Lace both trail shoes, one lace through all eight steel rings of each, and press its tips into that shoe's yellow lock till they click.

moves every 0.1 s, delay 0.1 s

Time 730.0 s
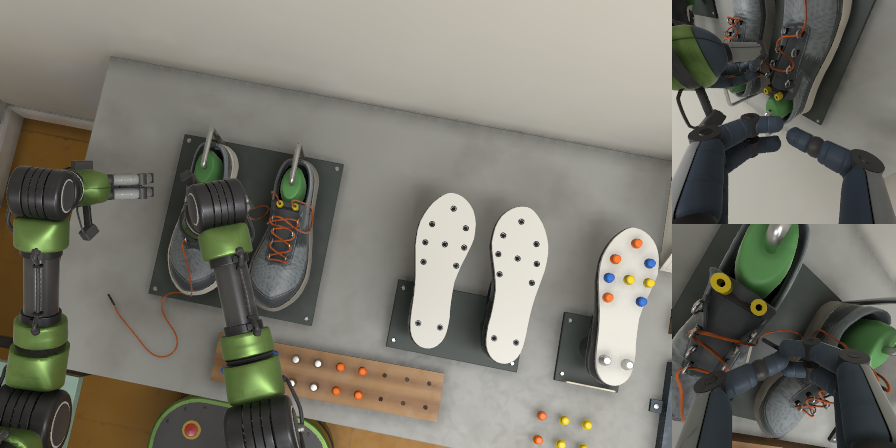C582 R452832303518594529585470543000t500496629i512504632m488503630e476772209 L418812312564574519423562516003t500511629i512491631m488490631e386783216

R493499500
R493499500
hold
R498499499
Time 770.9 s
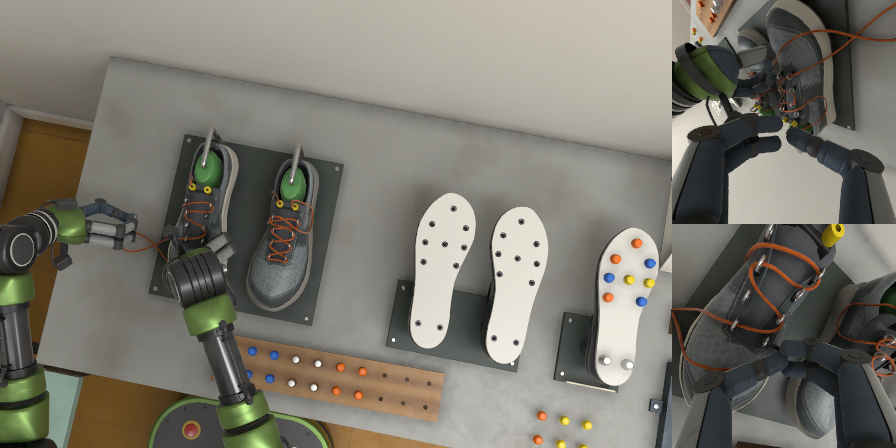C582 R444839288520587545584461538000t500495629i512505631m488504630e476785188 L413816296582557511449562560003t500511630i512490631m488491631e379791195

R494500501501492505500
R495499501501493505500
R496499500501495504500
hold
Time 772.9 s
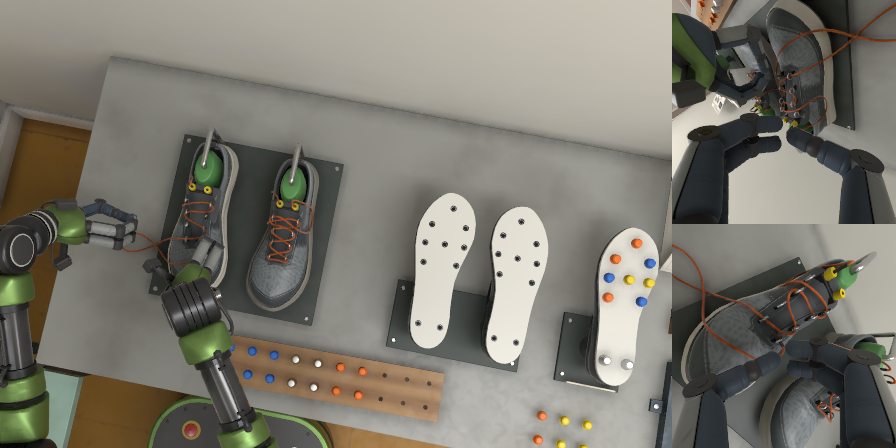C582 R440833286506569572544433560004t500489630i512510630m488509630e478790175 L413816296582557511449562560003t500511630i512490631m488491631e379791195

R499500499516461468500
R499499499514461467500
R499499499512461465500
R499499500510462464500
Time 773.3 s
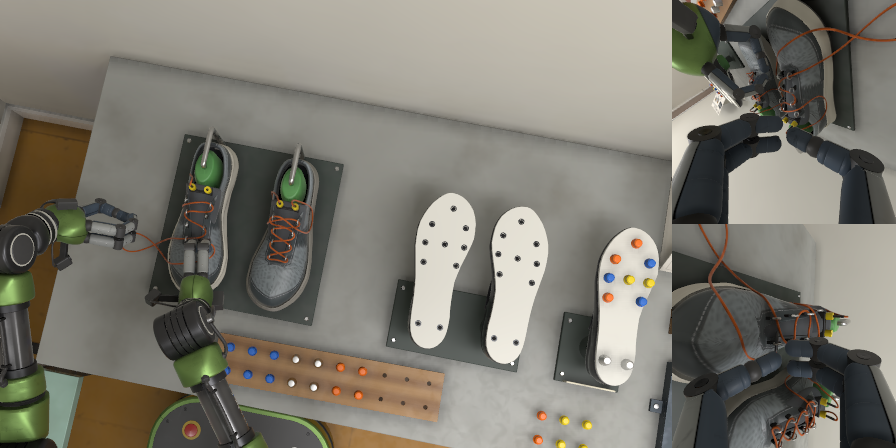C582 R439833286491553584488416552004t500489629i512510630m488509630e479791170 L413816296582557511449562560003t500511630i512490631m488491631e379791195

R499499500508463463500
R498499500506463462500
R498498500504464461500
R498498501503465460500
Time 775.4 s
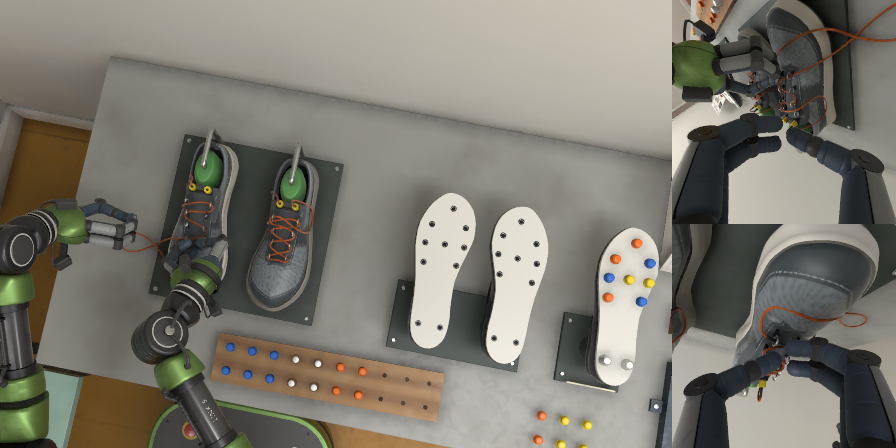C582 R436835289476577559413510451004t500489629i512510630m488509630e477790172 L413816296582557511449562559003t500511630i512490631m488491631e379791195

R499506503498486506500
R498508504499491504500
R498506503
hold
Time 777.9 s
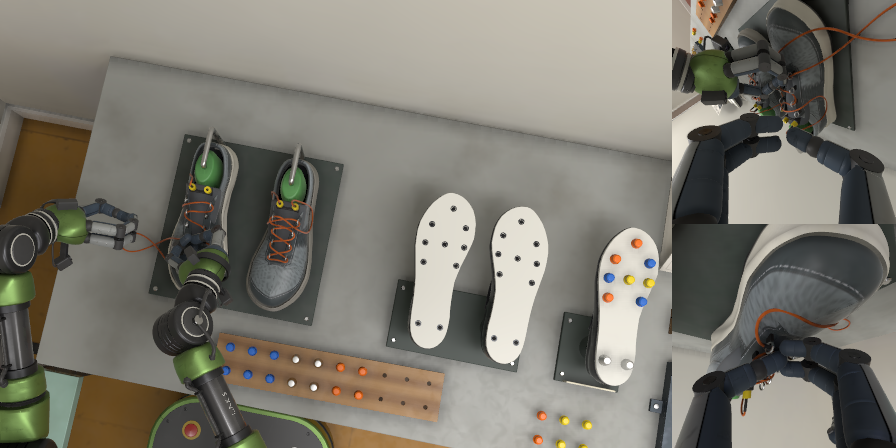C582 R433838291464576553420504440000t500494630i512505632m488502631e478790173 L413816296582557511449562560003t500511630i512490631m488491631e379791195

R497498498501494508500 L492494500494490490500i500499500m500499500
R494495496502490515500 L483488501489481480500
R489490494503490521500 L476484502484473471500
R486486493502495522500 L475482502484472469500
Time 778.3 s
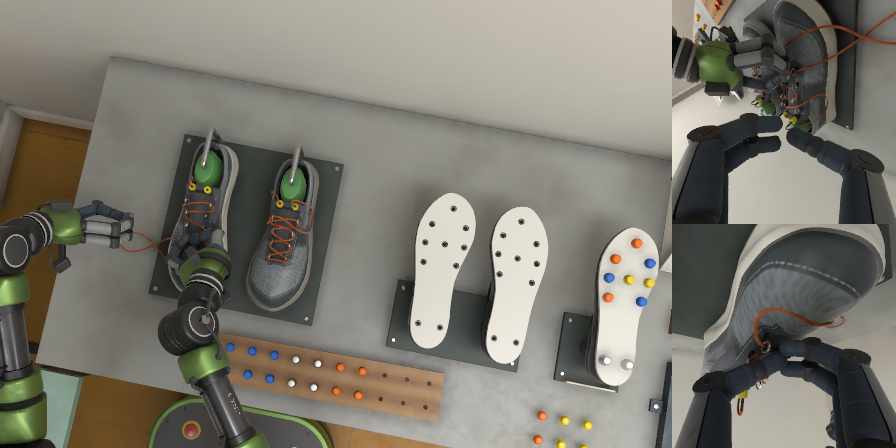C582 R432837290453572551425497434000t500495629i512504632m488502631e480791171 L410813297587546518451573548004t500511630i512490631m488490631e378791193

R487483495501500525500t500504498m500497498 L476482502483471468500
R490482498500502528500t500502499i500497498m500498499 L477482502483471468500
R493479500499504531500 L479481501482472468500
R494476502499504531500 L481480500482473468500
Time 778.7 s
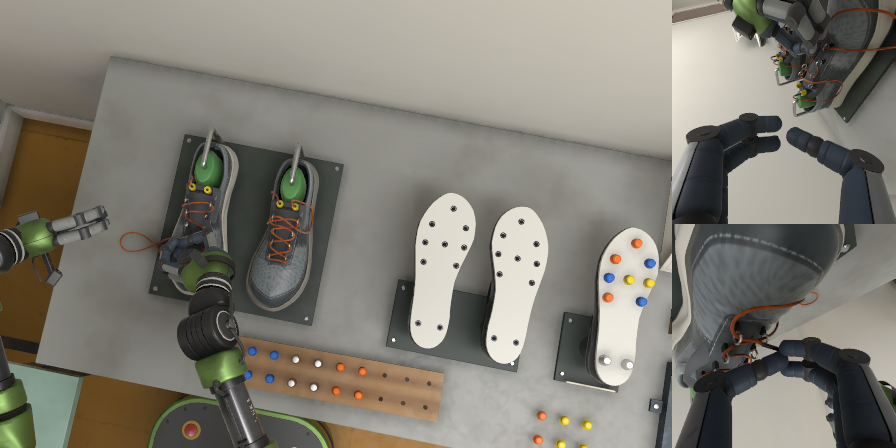C582 R427831289433554551430475434000t500495629i512504632m488503631e482792168 L401807298589518543473595517004t500511630i512489631m488490631e376792187

R496472502499504531500m500498499 L483477499481474467500
R498469503499504531500 L485475498481476466500
R501465504498503531500 L488473497480477465500
R504461506498503531500 L491471496480479465500
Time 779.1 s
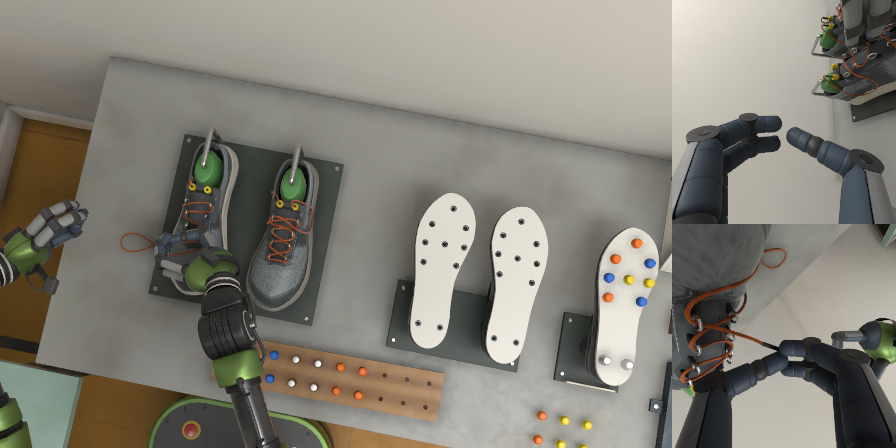C582 R425821290420528554441449438000t500495629i512504632m488503631e484792166 L395798299574497567511599493004t500511630i512489631m488490631e378793180

R508454508497501531500 L494469495480480464500
R511448510497499529500 L498467494480483463500
R510442511497496524500 L501464492480486462500
R506439512497492516500 L503462491479489461500
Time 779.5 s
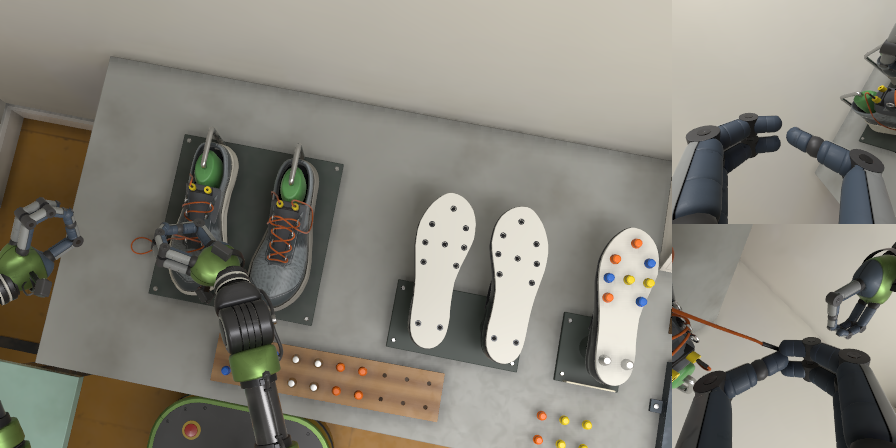C582 R427805293416501554462429441000t500495629i512504632m488503631e485792169 L393788298553487584554581478004t500511630i512489631m488490631e380794173

R499437510497489508500 L504460490478493460500
R492435509497486502500 L504459490477497460500
R488435508497485498500 L504458490477501460500
R486435508497484497500 L504457490476504461500
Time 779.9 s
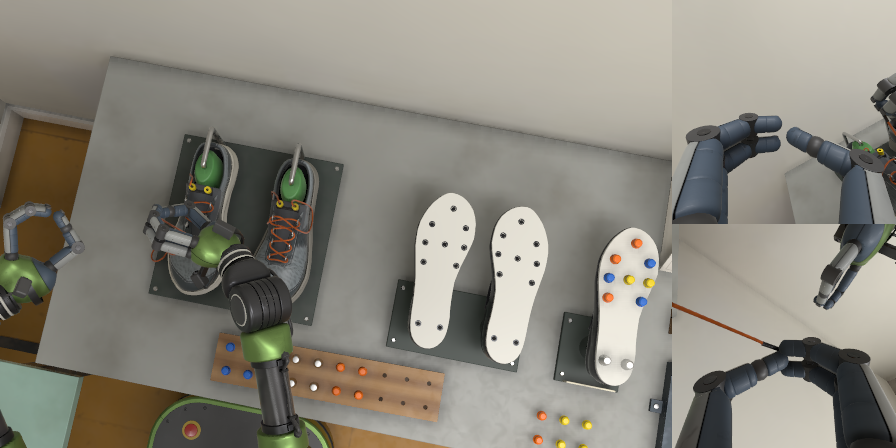C582 R426783297410494543477423440000t500495629i512504632m488503631e484789180 L394774295539488591586540468004t500511630i512489631m488490631e381794170

R486436508497484496500 L504456490475507462500
R486436507497484497500 L504456490475510463500
R486436507497485497500 L503456491475514465500
R486436507497486497500 L503456491475517466500
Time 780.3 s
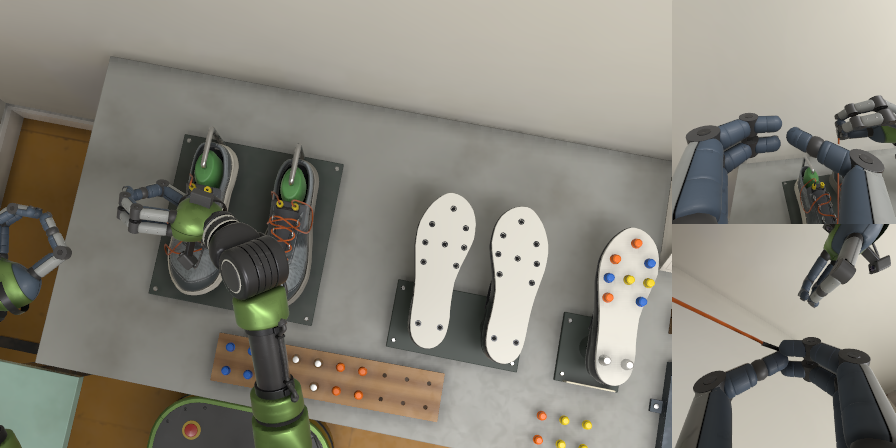C582 R421762300403499526485422440000t500495629i512504632m488503631e482781198 L395759292543496590589488457004t500511630i512489631m488490631e380794174

R486437507498487497500 L503455491474521469500
R487439506499489498500 L503456491474523471500
R489445505499492498500 L506457494474526474500
R490452504499495499500 L512460499475527476500
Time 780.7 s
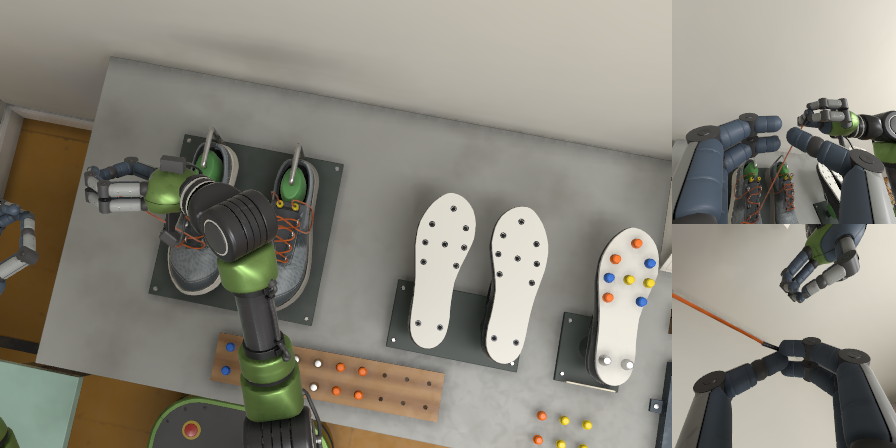C582 R416741302401503511491421440000t500495629i512504632m488503631e480769214 L396744290564502577564443449004t500511630i512489631m488490631e375793185

R492460503 L524470509481522483500
R494469502500498500500 L535481518488515489500
R498483500 L538492521
R501496499 L533497518
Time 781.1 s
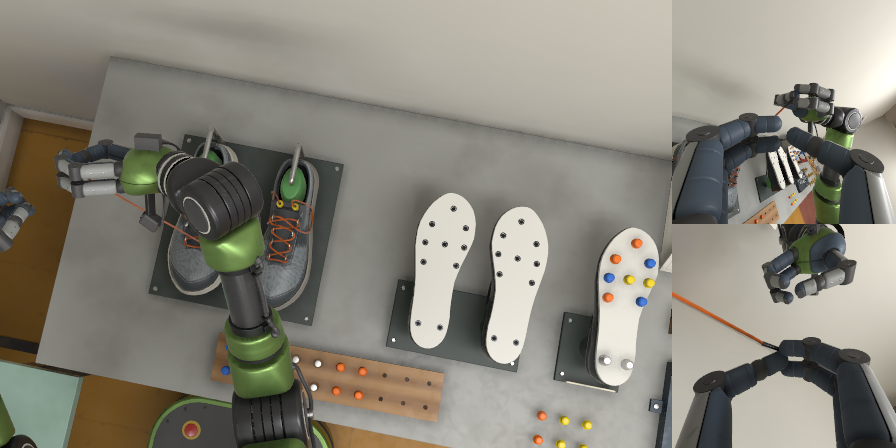C582 R413728303400504507493420440000t500495629i512504632m488503631e478763220 L404735293581502559538422450004t500511630i512489631m488490631e374790198

R502502498 L521499511
R502502498 L510499504500500500500
hold
hold
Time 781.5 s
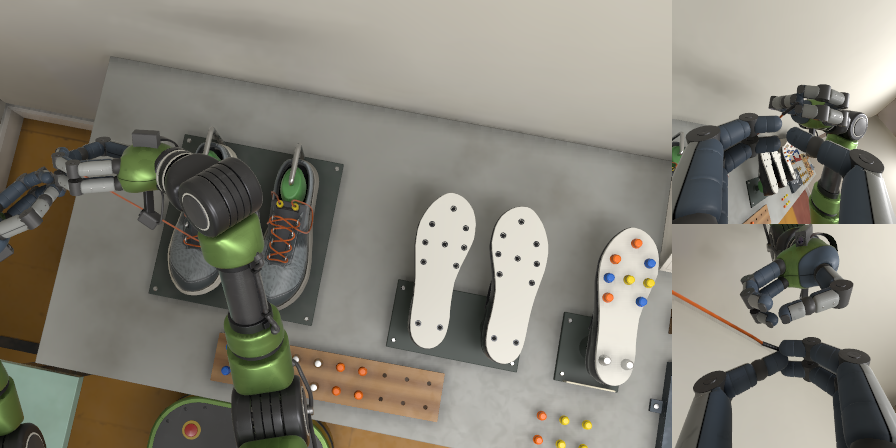C582 R413728303400504507493420440000t500495629i512504632m488503631e478763220 L411735297582502558537421451004t500511630i512489631m488490631e375789200

hold
hold
hold
R502499498
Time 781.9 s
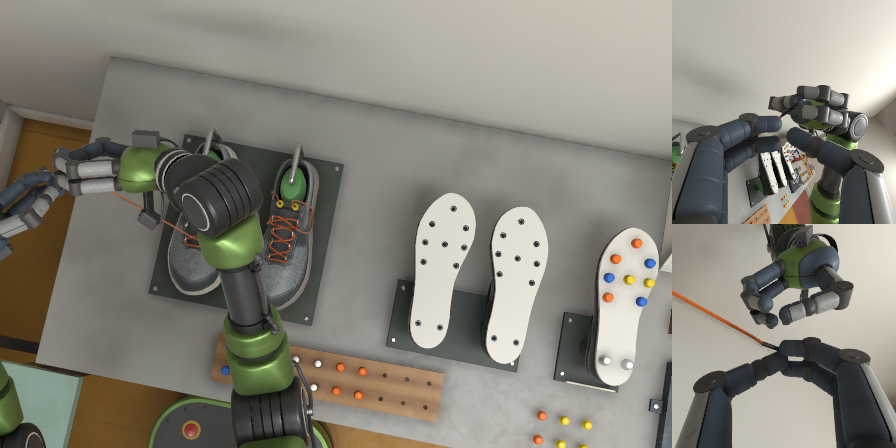C582 R413728303400504507493420440000t500495629i512504632m488503631e478763220 L411735297582502558537421451004t500511630i512489631m488490631e375789200

hold
hold
hold
hold
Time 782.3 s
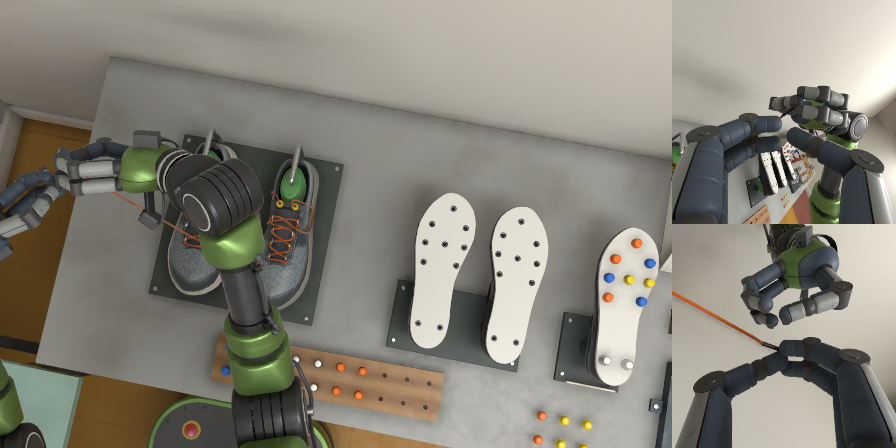C582 R413728303400504507493420440000t500495629i512504632m488503631e478763220 L411735297582502558537421451004t500511630i512489631m488490631e375789200

L504500502504504497500
L507501506508508494500
L510501509511511492500
L512501509511511491500
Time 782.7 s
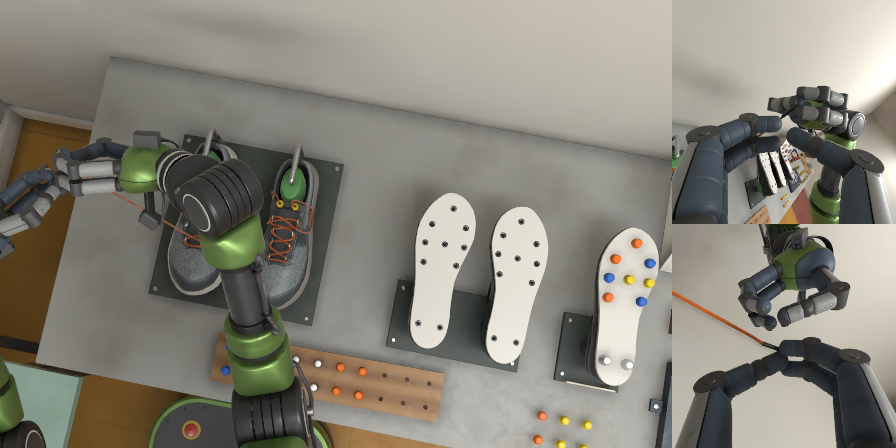C582 R413728303400504507493420440000t500495629i512504632m488503631e478763220 L412735299585496553531423444004t500511630i512489631m488490631e374788203

L513499508508508494500
L513498506505505496500
L510497502
L506498500
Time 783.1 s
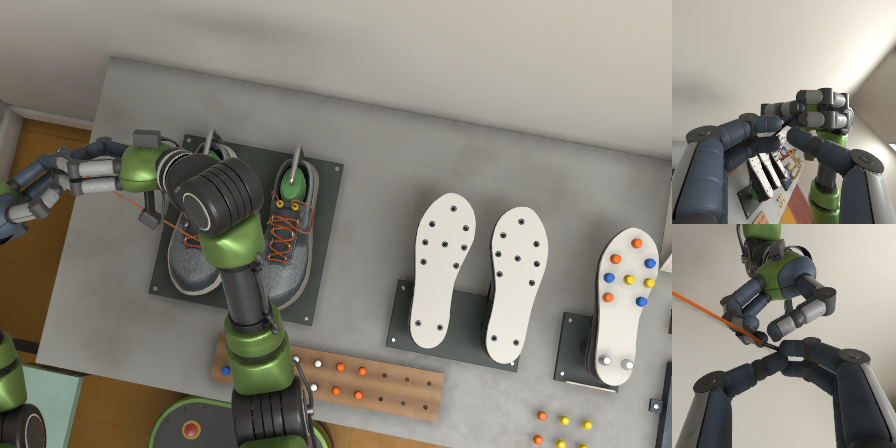C582 R413728304400504507493420440000t500495629i512504632m488503631e478763220 L417735302588485544520427435004t500511630i512489631m488490631e375786208

hold
Lt500495500i500505500m500505500
hold
Lt500495500i500505500m500505500
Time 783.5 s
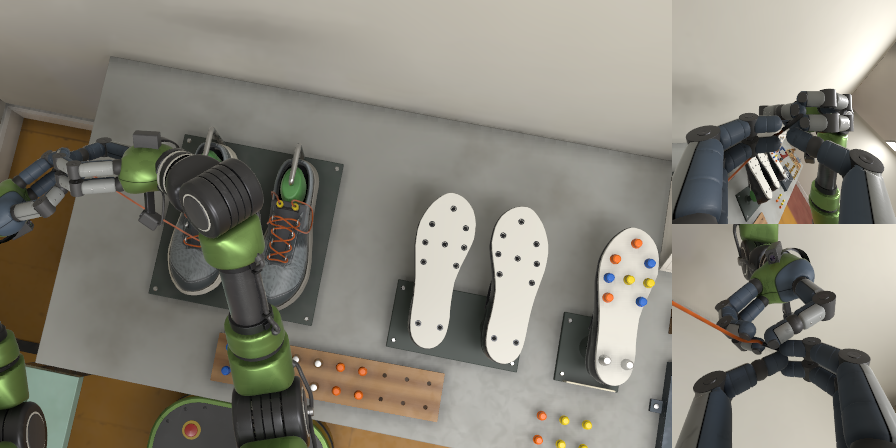C582 R413728303400504507493420440000t500495629i512504632m488503631e478763220 L417735302589485544520427435001t500509630i512491631m488492631e375786208

Lt500494500i500506500m500506500
Lt500500499i500501499m500506499
Lt500498498i500502498m500501499
Lt500495497i500505497m500503498
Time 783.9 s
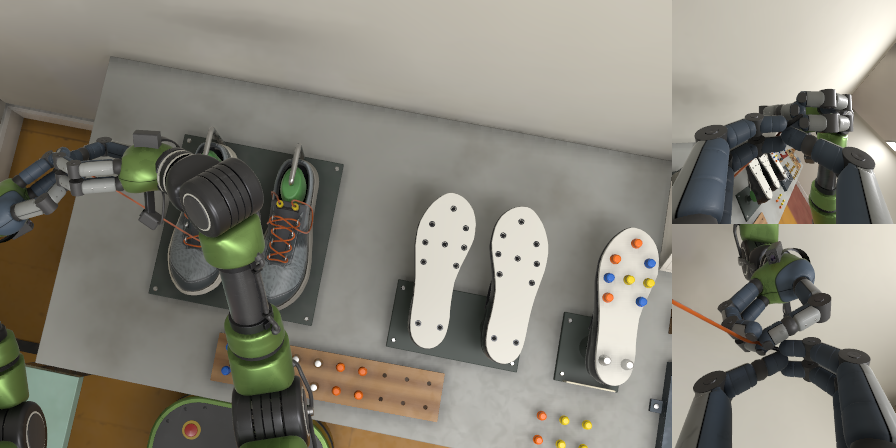C582 R414728303400504507493420440000t500495629i512504632m488503631e478763220 L417735302589485544520427435000t500507631i512494632m488497631e375786208

Lt500494497
hold
hold
hold
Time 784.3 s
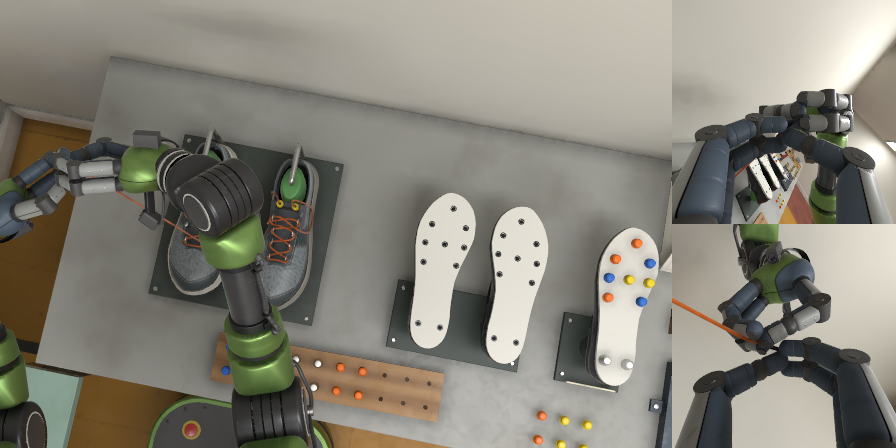C582 R413728303400504507493420440000t500495629i512504632m488503631e478763220 L417735302589485544520427435000t500505630i512494631m488497631e375786208

hold
hold
hold
hold
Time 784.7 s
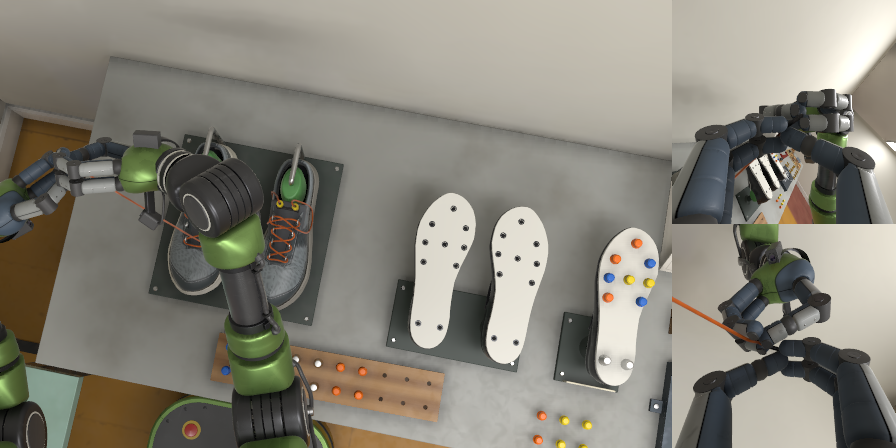C582 R413728303400504507493420440000t500495629i512504632m488503631e478763220 L417735302589485544520427435000t500505630i512495631m488497631e375786208

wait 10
Rt500502499i500498498m500499499
Rt500499500i500501499m500502500
Rt500495500i500504499m500505500
Rt500494501i500505499m500506500
Rt500494501i500505499
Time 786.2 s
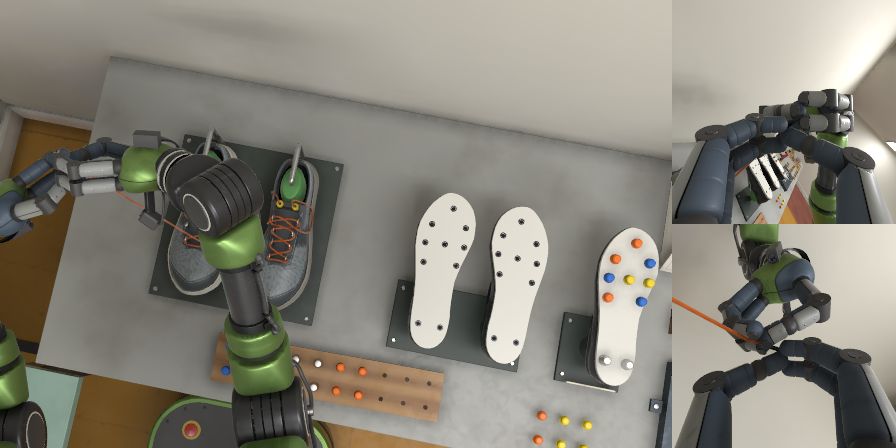C582 R414728303400504507493420440000t500493629i512507631m488506631e478763220 L417735302589485544520427435000t500504629i512495631m488497631e375786208

Rt500495501 Lt500498499i500502498m500502499
R501500498i500501500 Lt500498499
Li500503498
hold
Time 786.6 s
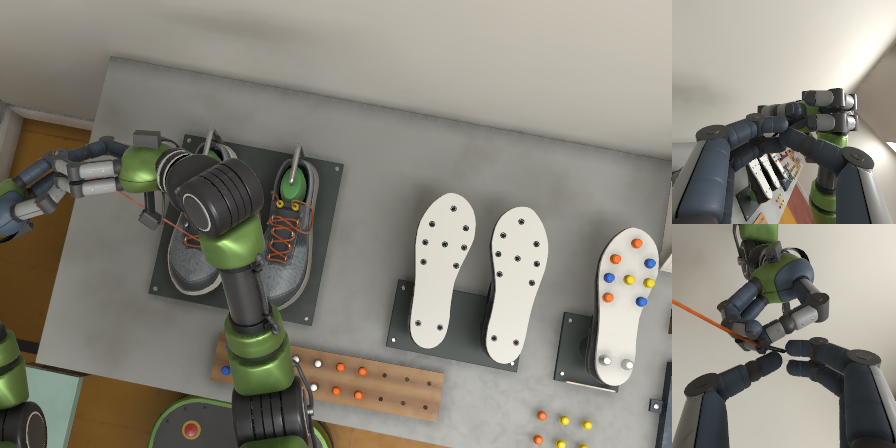C582 R414728303400504507493420440004t500489629i512510631m488509631e478763220 L417735302589485544520427435000t500504629i512495631m488497631e375786208

hold
R506500498 L498500498500500502500
R516500497 L493504498500499503500
R527503496501503499500 L492511505501498508500t500497499
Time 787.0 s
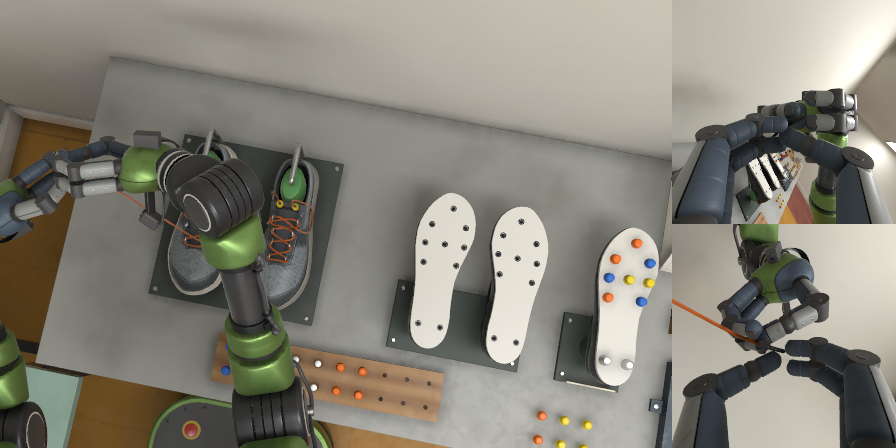C582 R414728303400504507493420440005t500488630i512510631m488509631e479763219 L417735302589485544520427435000t500504629i512495631m488497631e375786208

R537508494502506498500t500501500 L498520515501496515500
R544518493504510496500t500502500 L504530523502494523500
R548528492505514494500 L508542524502492528500
R547539490505516493500 L507552520502491532500
